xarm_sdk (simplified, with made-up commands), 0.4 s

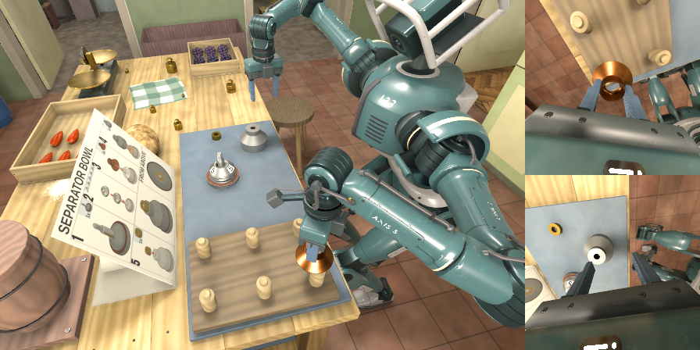R 400 -201 188, 1 0 -100, -97 -25 -1, 68. L 358 357 149, 0 1 -100, -49 -87 -1, 40. Base. Camera 486 682 676, -6 -72 -69, -99 11 -3
right.set_servo_cartesian([399.6, -201.1, 188.5, -179.6, 0.0, -75.8])
right.set_gripper_position(522)
left.set_servo_cartesian([358.0, 357.4, 148.7, -179.7, 0.1, -29.3])
left.set_gripper_position(308)
base.move(0.0, 0.0, 0.0)

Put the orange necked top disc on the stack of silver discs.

right.set_servo_cartesian([399.8, -201.2, 188.2, -179.6, 0.0, -75.8])
left.set_servo_cartesian([408.8, 264.3, 161.8, -179.5, 0.2, -23.2])
left.set_gripper_position(277)
